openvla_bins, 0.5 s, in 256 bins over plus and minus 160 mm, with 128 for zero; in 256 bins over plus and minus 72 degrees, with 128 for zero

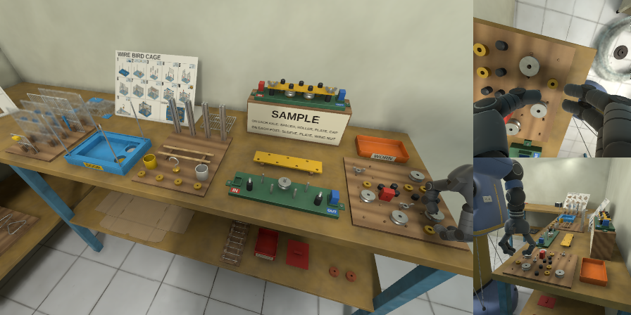R 519 165 554, -1 74 67, -10 66 -74, 35, tips 0 -30 159, 15 28 161, -15 28 161. Camera 545, -1 -75 -67

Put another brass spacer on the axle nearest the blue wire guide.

130 138 135 128 128 128 59 128 128 128 128 128 128 128 128 128
